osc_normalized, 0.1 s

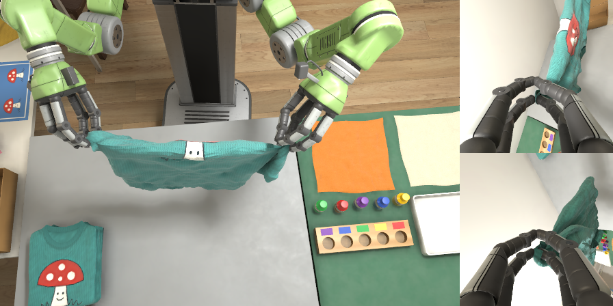R 529 -160 510, 77 31 -56, -64 46 -62, 0, tips 18 -4 147, 18 5 148, -18 7 148, -18 -8 148. L 518 242 509, 65 -55 -53, -76 -36 -54, 0, tips 18 1 147, 18 -8 148, -18 -8 148, -18 8 148. Base. Camera 772 134 1179, -32 -1 -95, -3 100 0

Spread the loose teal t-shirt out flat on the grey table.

[0.000, 0.000, 0.000, 0.000, 0.000, 0.000, 1.00, 0.000, 0.000, 0.000, 0.000, 0.000, 0.000, 0.000, 0.000, 0.000, 0.000, 0.000, 0.000, 0.000, 0.000, 0.000, 0.000, 0.000, 0.000, 1.00, 0.000, 0.000, 0.000, 0.000, 0.000, 0.000, 0.000, 0.000, 0.000, 0.000, 0.000, 0.000, -0.006, -0.003, 0.001]
